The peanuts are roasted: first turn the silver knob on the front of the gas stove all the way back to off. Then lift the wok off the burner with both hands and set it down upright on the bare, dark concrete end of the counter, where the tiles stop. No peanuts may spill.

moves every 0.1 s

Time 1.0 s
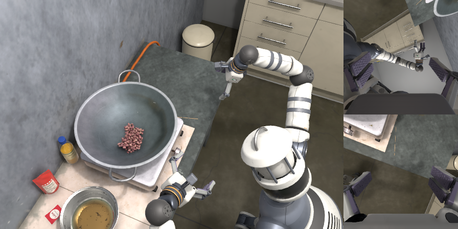C556 R552757464471594517504483598120e628736457 L521733358548546574432467565120e516737259

hold
L500503503501499501500
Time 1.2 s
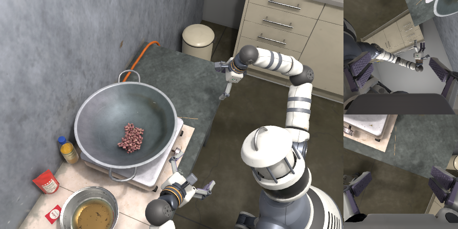C556 R552757464471594517504483598120e628736457 L521733358548546574432466565120e516737259

L499507507502498503500
L498515514503497506500
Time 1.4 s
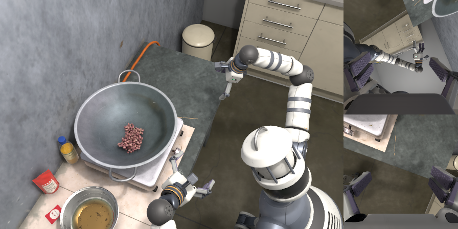C556 R552757464471594517504483598120e628736457 L520735359546546576432464563120e516737259

L497522522505495508490
L497530529507493511500
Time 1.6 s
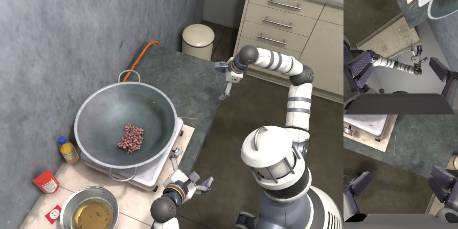C556 R552757464471594517504483598120e628736457 L520740364540546579432457560120e516737259

L497536534508492514481
L497538535509491516500
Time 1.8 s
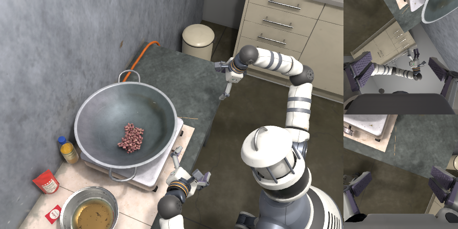C556 R552757464471594517504483598120e628736457 L519748372531545584434447553110e515738259

L497538534508490517474
L498537532508490517500
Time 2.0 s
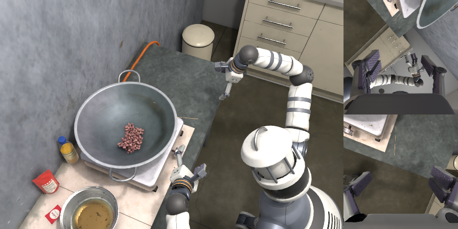C556 R552757464471594517504483598120e628736457 L519755378520543588437437546092e515738260

L499536532507490517491
L500530526506491515500
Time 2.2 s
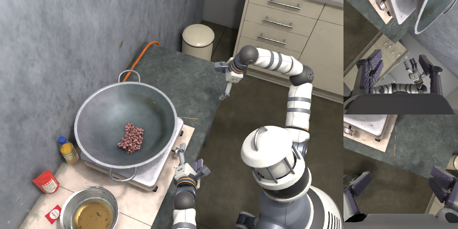C556 R552757464471594517504483598120e628736457 L519762385510541591442428539082e515733264

L501521517504494511500
L503514511503496507500
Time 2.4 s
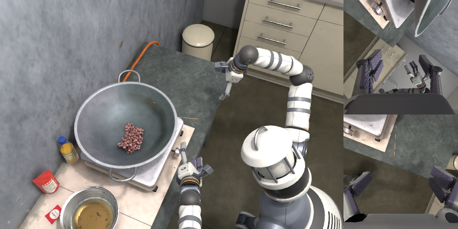C556 R552757464471594517504483598120e628735457 L519766388504538592446423535082e519725269

L500512509502496506500e512477522
L498512510502495507500e505487520
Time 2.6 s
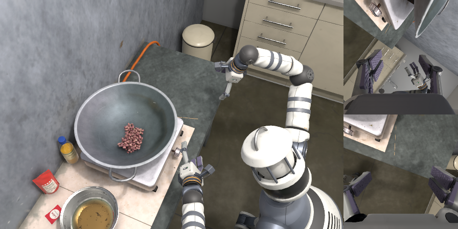C556 R552757464471594517504483598120e628735457 L519768390501537593448421532082e521720274

L497518512501493509491e502491526
L499525517502491513500e502489541
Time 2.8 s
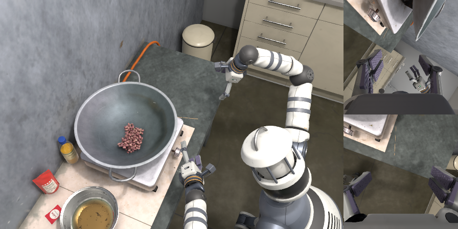C556 R552757464471594517504483598120e628736457 L519772392494536593452417528082e521718278

L500530521503489516483e501493554
L500532521503489517500e498502560
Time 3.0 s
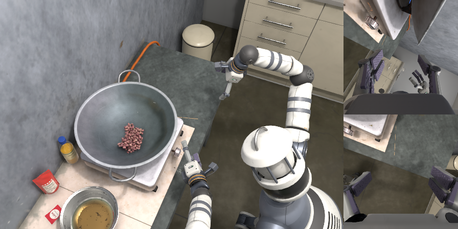C556 R552757464471594517504483598120e628735457 L518778397483532593460411523069e521717289

L501532519503488517479e493514559
L502531518503488517500e491523559
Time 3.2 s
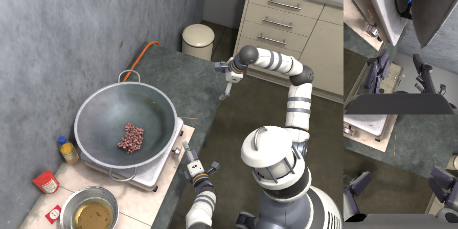C556 R552757464471594517504483598120e628736457 L518784401472527592469407518057e520719300

L502531516502488516500e497526561
L502529514502487516500e504527562
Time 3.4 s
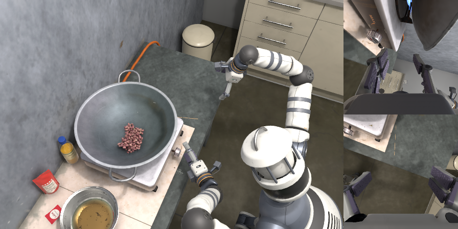C556 R552757464471594517504483598120e628736457 L518791404461523589478404515057e519724312

L503529513501487516500e510530561
L504529511501487516500e508539555
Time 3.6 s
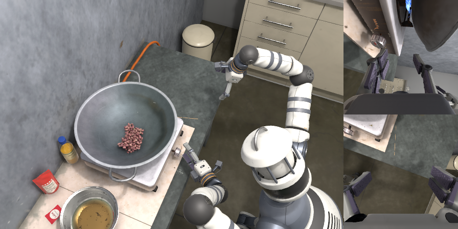C556 R552757464471594517504483598120e628736457 L519796406451517585488402513057e521730324

L503528509501487515497e503548544
L503527507501486515500e499555535
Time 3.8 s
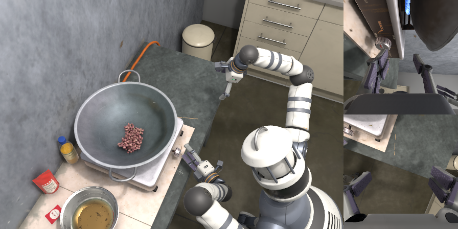C556 R552757464471594517504483598120e628735457 L519802407442511581498401512057e521739333

Re501501500 L503526505500486514500e500557528
L503522503500487512500e502551521
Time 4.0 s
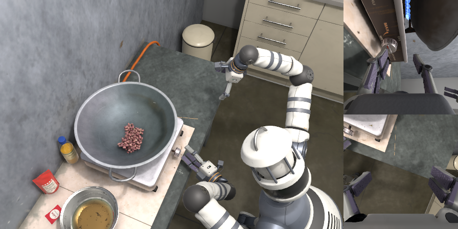C556 R552757464471594517504483598120e628736457 L519806408435506576504401512057e521750339

L502517502500490509500e505540515
L502513501500493506500e504529509
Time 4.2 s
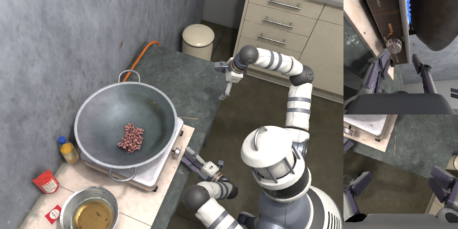C556 R552757464471594517504483598120e628736457 L520809409429502571510401513054e522759342

L501508500500496504500e503518505
Le500509501
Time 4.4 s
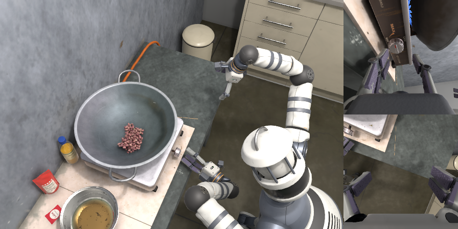C556 R552757464471594517504483598120e629735457 L520812409427499568513402513054e523763343

hold
hold
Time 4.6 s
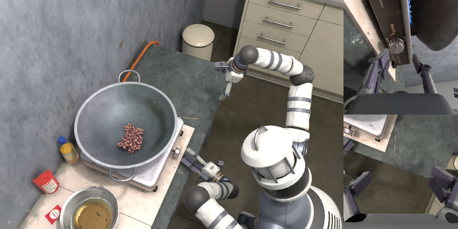C556 R552757464471594517504483598120e629735457 L520812409427499568513402513054e523763343

L496501502501500499500
L491503503503500499500e493508494
